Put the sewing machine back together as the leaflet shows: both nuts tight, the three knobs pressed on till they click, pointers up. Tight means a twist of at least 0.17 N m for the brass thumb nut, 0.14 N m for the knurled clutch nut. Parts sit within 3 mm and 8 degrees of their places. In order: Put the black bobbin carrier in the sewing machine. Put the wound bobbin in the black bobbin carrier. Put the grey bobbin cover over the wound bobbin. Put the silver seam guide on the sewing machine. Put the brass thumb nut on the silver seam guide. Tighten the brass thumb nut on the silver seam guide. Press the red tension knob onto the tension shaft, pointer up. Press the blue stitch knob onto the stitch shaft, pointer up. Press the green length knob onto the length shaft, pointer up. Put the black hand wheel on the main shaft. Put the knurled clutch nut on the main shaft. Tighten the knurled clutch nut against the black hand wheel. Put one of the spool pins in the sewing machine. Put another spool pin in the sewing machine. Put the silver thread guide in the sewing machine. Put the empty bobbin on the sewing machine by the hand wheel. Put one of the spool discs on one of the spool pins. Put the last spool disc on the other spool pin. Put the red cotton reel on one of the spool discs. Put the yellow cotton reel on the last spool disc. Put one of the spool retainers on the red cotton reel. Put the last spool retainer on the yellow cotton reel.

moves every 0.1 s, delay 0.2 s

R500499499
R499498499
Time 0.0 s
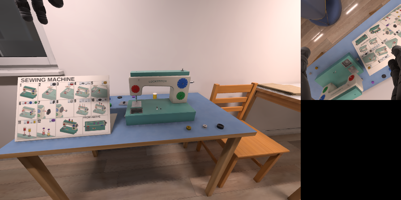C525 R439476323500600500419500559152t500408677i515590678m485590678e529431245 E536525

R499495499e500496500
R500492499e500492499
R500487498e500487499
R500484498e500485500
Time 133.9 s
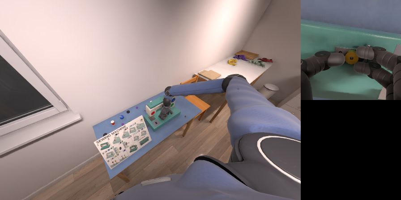C546 R540730413501600503423503437017t500477658i515518661m485515660e622589369 E480545

Rt500510495i500491496m500494496
Rt500516492i500487494m500490493
Rt500511495i500489495m500493496
Rt500511495i500487494m500493496
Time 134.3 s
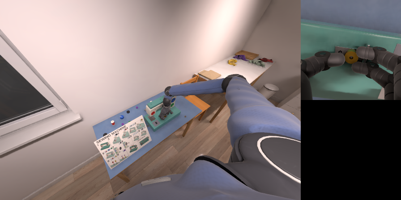C546 R540730413501600503423503437013t500480657i515518660m485512659e622589368 E480545

hold
Rt500511495i500486494m500492496
R500499498500502500500m500491496
R500499498501514500500t500512494i500485493
R500499498501528500500t500513493i500485492m500490495
R500499498501534501500t500515492i500484491m500489493
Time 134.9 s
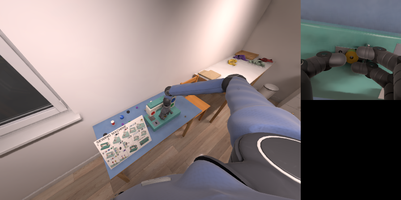C546 R540730413501600502420502440012t500481658i515518661m485512660e623590368 E480545

R500500499500533501500t500516491i500484490m500486492e501507497
R500500499500522500500
hold
R499500499501503500500
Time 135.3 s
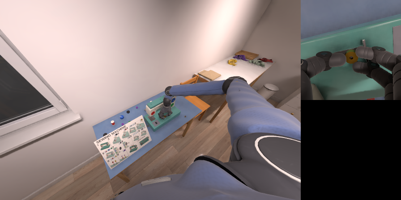C546 R540730413501600502402502479013t500480658i515517661m485514661e623592367 E480545

hold
hold
R499499499t500512494i500488493m500488494
R499498499t500504498i500496498m500496498
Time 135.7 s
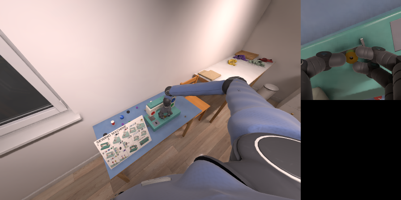C546 R540730413501600503402502482013t500480658i515517661m485514661e623592367 E480545

Rt500499500i500501500m500501500
R499497499500501500500t500498500i500502500m500502500
R499491499500498500500t500496500i500504500m500504500
R499483499500494500500t500495500i500505500m500505500
R500478499t500497500i500505499m500507499
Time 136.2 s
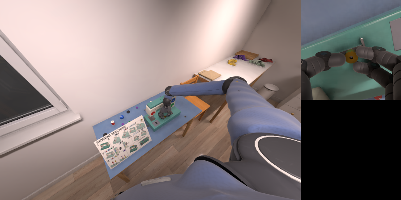C546 R540729412501600503402502482016t500479658i515518661m485515661e624591367 E480545

R500479499500498499500i500503499
R499486499t500500501
hold
hold
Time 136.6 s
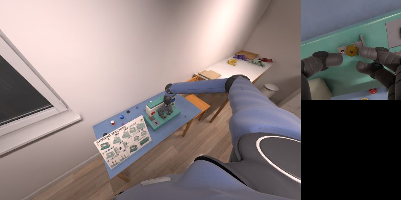C546 R540721413501600503403502477025t500475658i515523660m485522660e625588367 E480545

hold
R500498499500493500500
R500498498500484500500
R499498498500474499500e498494503
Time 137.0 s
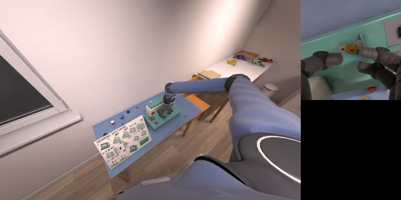C546 R540721413502600503403502475026t500475659i515523660m485523660e626588367 E480545

R499498499500467499500
R499498500499465499500
R500499499499467499500
R499498499500474499500
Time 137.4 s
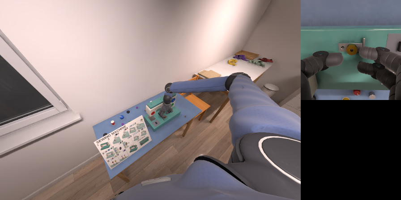C546 R540721413501600503421503438026t500475659i515523660m485523660e625585368 E480545

R499498499500482500500
R499498499500491500500
hold
hold
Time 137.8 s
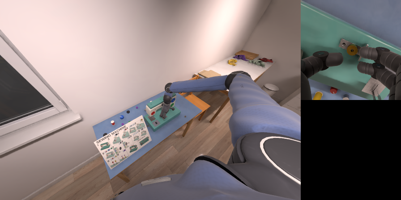C546 R540721413501600503447503415026t500475659i515523660m485523660e625584368 E480545

R500499498500500500500
Rt500493507i500507507m500508507
Rt500473518i500528518m500529518
Rt500454520i500552519m500552519
R499498499t500444510i500557510m500557510
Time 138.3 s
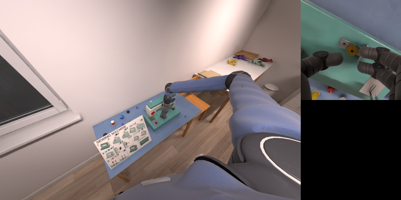C546 R540721412501600503448503415034t500471663i515527665m485527664e625584368 E480545

Ri500539500
Rt500478496i500519497m500519497
Rt500492498i500506498
Rt500497499
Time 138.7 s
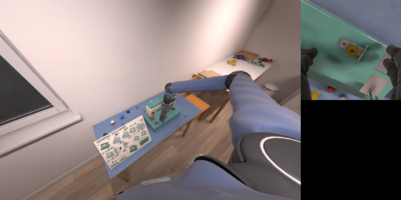C546 R540721413501600503448503415152t500413678i515587679m485587679e625584368 E480545

R500497498t500504500i500496500m500497500
R501488495t500512500i500488500m500488500e503493500
R502478490t500512500
R506470478t500510499i500490499m500490499
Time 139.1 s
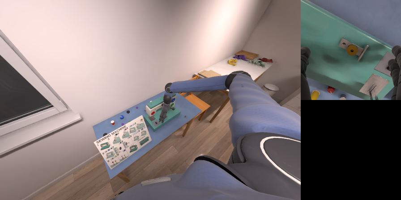C546 R541720412501600503448503415152t500411677i515588679m485588679e625582368 E480545

R510465467t500507499i500490499m500490499
R513461457t500506500i500489500m500489500
R513459451t500506500i500488500m500488500
R512458448t500506500i500488500m500488500e529481480
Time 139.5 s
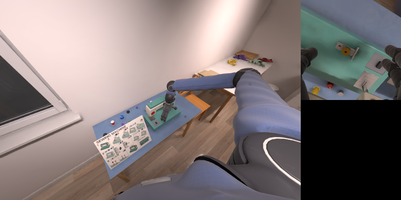C546 R544707402501600504448504415125t500425676i515572678m485572678e636576362 E480545

R510459449t500507500i500488500m500488500e525481482
R506457453t500508500i500488500m500488500e521483484
R501456461t500508500i500488500m500488500e514484489
R493456475t500509500i500488500m500488500
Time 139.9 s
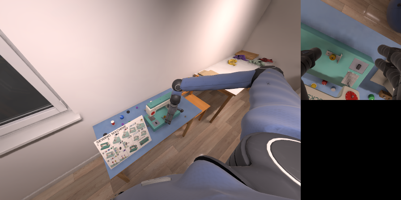C546 R549690381501600504448504415103t500432677i515558678m485558678e647568355 E480545

R484458491t500509500i500488500m500488500
R473458509t500510500i500488500m500488500
R465458524t500509500i500488500m500488500
R462462536499501499500t500511500i500495500m500495500
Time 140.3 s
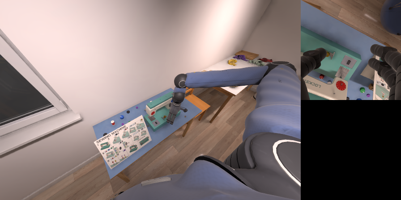C546 R545672373500600504448504415078t500443677i515544678m485544678e644562358 E480545

R462466543t500512500i500495500m500495500e464475529
R464471547499501500500t500512500i500496500m500496500
R466473551500501500500t500512500e463475523
R471478553500501500500t500506499i500493499m500493499e465479520
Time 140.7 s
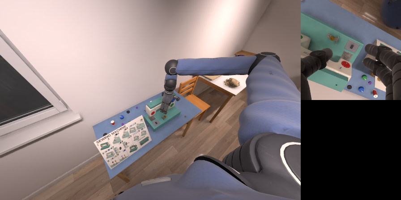C546 R530656389501600503447503415056t500457677i515535678m485535678e629553369 E480545

R474481558t500503500i500499500m500499500e466482518
R481488560500501500500t500506499i500496499m500496499e465475516
R487492563501502500500t500502500i500502500m500502500e464458513
R495502563e462458511
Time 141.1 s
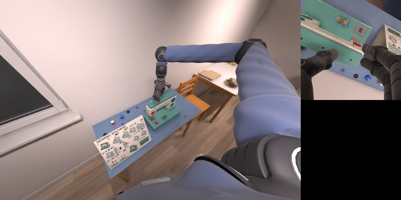C546 R518648414501600501446501416043t500465676i515530678m485530678e613542378 E480545

R501512561501501500500e466477510
R501524554e469503512
R498537545e469522514
R491549533502501500500e469532514
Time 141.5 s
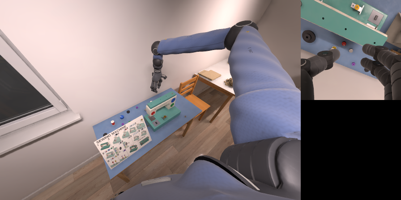C546 R516651441501600499444500417042t500467676i515532678m485532678e597532383 E480545

R484556523e468537513
R483556513e473541510
R485553506501500501500e478542508
R488555502
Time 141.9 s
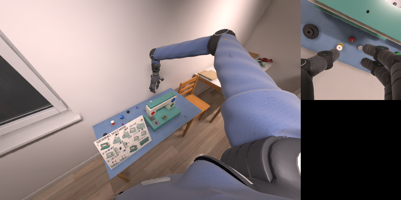C546 R511672455501600499443500418042t500467676i515532678m485532678e583545388 E480545

R489560501
R490568499
R492567499
R494563497e476543499
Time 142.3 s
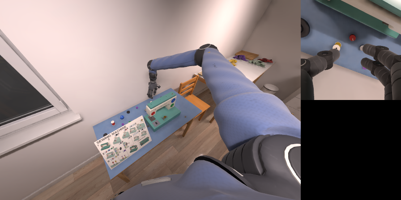C546 R506697458500600499443499418042t500467676i515532678m485532678e573563390 E480545

R497554497
R499543497
R500532496
R500519497
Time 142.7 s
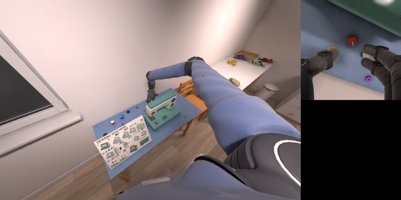C546 R504722458500600499443499418042t500467676i515532678m485532678e565578389 E480545

R501508497
hold
hold
hold
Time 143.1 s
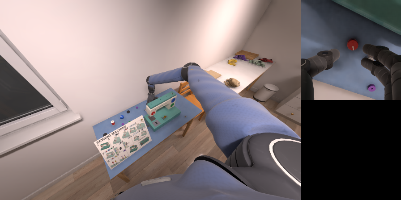C546 R505729458500600500443500418042t500467676i515532678m485532678e564581389 E480545

hold
R500508497
R500518496
R500526496
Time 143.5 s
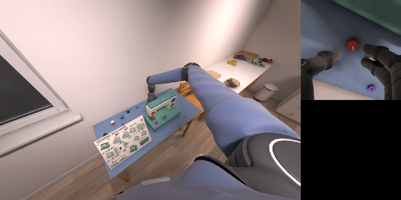C546 R505731458500600500443500418042t500467676i515532678m485532678e563582389 E480545

R500526498
R500522498
R500514498
R499508498
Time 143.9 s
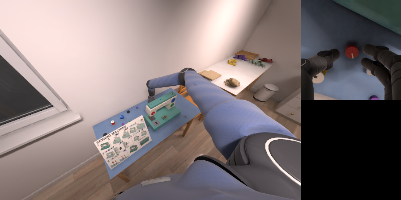C546 R505742457500600499443500418042t500467676i515532678m485532678e559591387 E480545

R500505498
R500502499
hold
hold
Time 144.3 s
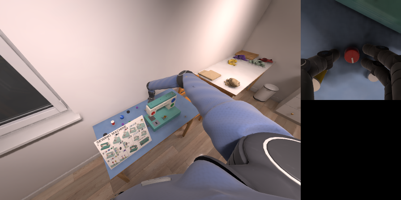C546 R505746457500600500443500418042t500467676i515532678m485532678e558593386 E480545

hold
R499499499
R499500498
R500500498
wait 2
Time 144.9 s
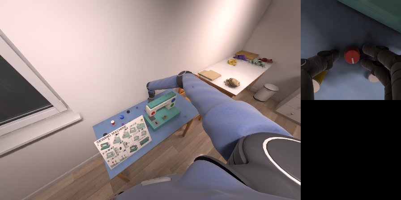C546 R505746457500600500443500418042t500467676i515532678m485532678e557594386 E480545

hold
R499500499
R499501499
hold
R500501498
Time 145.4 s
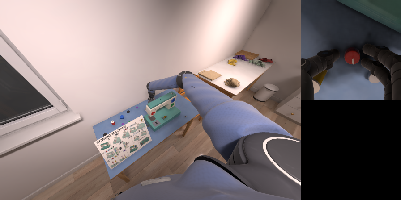C546 R505746457500600500443500418042t500467676i515532678m485532678e557594386 E480545

Rt500499501i500500501m500500501
hold
Rt500503501i500497501m500497501
R499499498t500505500i500495500m500495500
R498497498t500506500
Rt500506500i500494500m500494500
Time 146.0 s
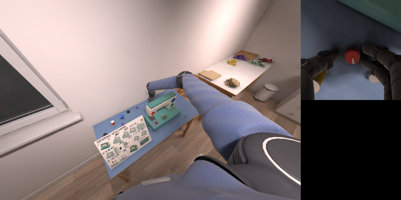C546 R505746457500600500443500418039t500469677i515530678m485530678e557594386 E480545

Rt500506500i500495500m500495500
Rt500506500i500495500m500495500
Rt500506500i500494500m500495500
Rt500501500i500495500m500499500
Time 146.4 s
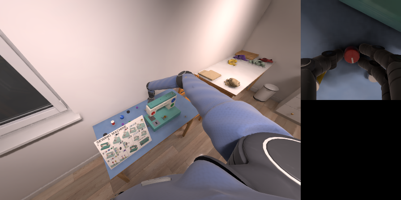C546 R504746457500600500443500418025t500476677i515524678m485524678e557594386 E480545

Rt500502499i500499499m500498499
Rt500511496i500493497m500492497
Rt500520492i500487495m500485495
Rt500526488i500482493m500481493
